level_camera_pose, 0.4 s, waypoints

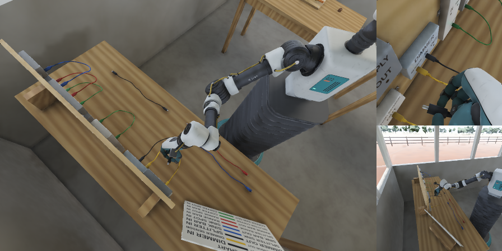R 9 783 156, 6 86 -50, -79 35 51, 2, tips 17 34 106, 19 57 108, 7 45 64, -10 43 56, -22 42 51. Base. Camera 1009, 10 92 38, 99 -11 0
R502696289506586450421535551002t500500500i500500500m500500500r500500500l500500500 B500500500

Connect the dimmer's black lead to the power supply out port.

R499696285499586450428535561000t500504498i501495497r499501500
